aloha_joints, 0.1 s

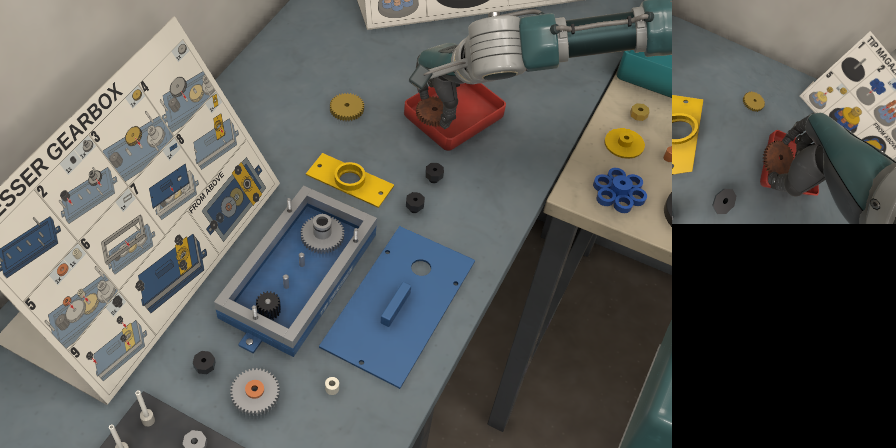R joints 87 80 -100 106 49 -63 75, 521 -428 75, 0 0 -100, 82 -57 0, 31, tips 14 15 124, 15 77 125, 6 45 62, -10 42 56, -22 42 51. Torso joints 702. Base. Camera 171 486 1043, 30 -53 -79, -87 -50 0
[1.516, 1.400, -1.753, 1.855, 0.847, -1.098, 1.302, 0.32, 0.014, 0.015, 0.124, 0.015, 0.077, 0.125, 0.006, 0.045, 0.062, -0.010, 0.042, 0.056, -0.022, 0.042, 0.051, 0.702, 0.000, 0.000, 0.000]

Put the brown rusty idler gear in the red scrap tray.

[1.494, 1.456, -1.741, 1.780, 0.887, -1.009, 1.193, 0.16, 0.015, 0.026, 0.123, 0.016, 0.066, 0.123, 0.006, 0.045, 0.062, -0.010, 0.042, 0.057, -0.021, 0.042, 0.051, 0.702, 0.000, 0.000, 0.000]
